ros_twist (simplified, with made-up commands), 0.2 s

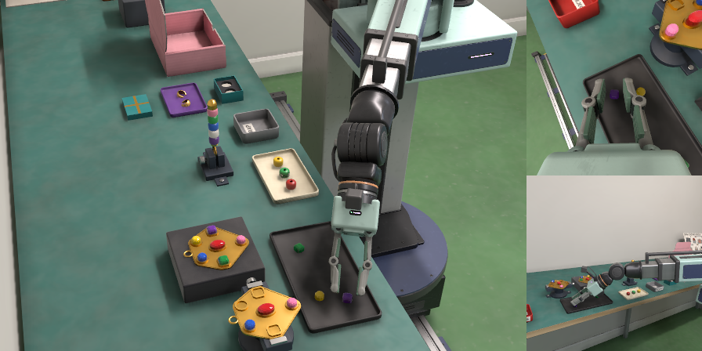R 662 -387 38, 68 -34 -65, -45 -89 0, 27. Camera 1377 -742 858, -76 23 -61, 29 96 0

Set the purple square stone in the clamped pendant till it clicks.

twist: {linear: {x: 0.000, y: 0.000, z: -0.040}, angular: {x: 0.00, y: 0.00, z: 0.04}}
gripper: {position: 0.027}
